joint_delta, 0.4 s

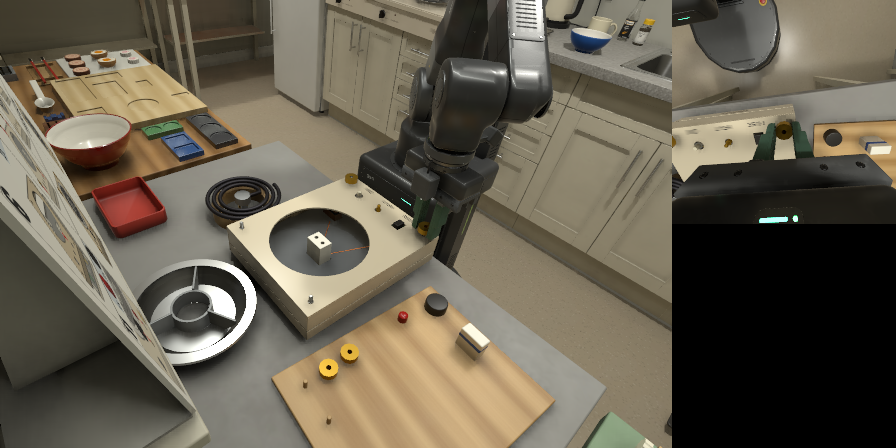R joints -46 25 98 0 56 -130, 391 253 939, 0 0 -100, 6 100 0, 22. Torso joints 415. Base. Camera 841 507 1345, -53 -55 -65, -76 65 8

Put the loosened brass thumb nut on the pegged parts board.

R504494475500532569478 B500500500
